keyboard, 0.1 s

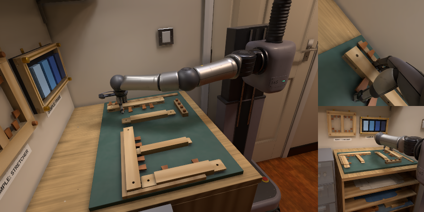R -227 422 813, -1 100 3, -19 -3 98, 72, tips 12 -5 104, 18 78 106, 3 81 106, -10 80 102. Base. Camera 449, -4 46 88, 100 8 0

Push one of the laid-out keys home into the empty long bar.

> a1 w2 x28 thumb 0 8 0 index 0 -5 -1 middle 0 -5 -1
